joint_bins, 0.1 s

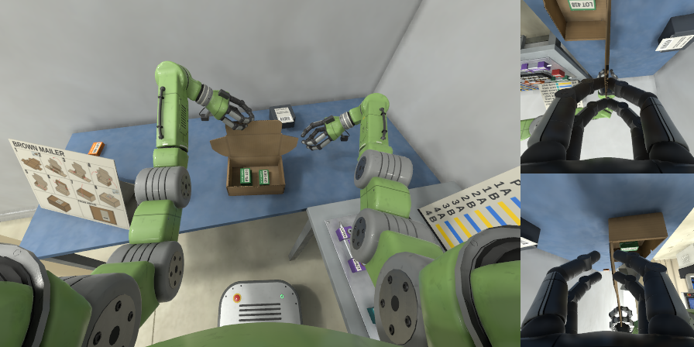R joints 20 45 27 17 90 -124 -146, 660 -212 175, 7 74 -67, -99 10 1, 18, tips 18 -17 147, 18 17 147, -18 17 147, -18 -17 146. L joints 2 29 51 34 99 -129 -120, 644 23 303, 5 -77 -64, 100 1 7, 0, tips 18 5 145, 18 -8 145, -18 -4 146, -18 6 146. Torso joints 736. Base. Head -2 56. Camera 106 -4 770, 56 -2 -83, -3 -100 0

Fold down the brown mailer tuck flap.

128 129 127 128 128 128 128 36 128 128 128 128 128 128 128 128 128 128 128 128 128 119 130 138 124 134 122 1 128 128 128 128 128 128 128 128 128 128 128 128 128 128 128 128 128 128
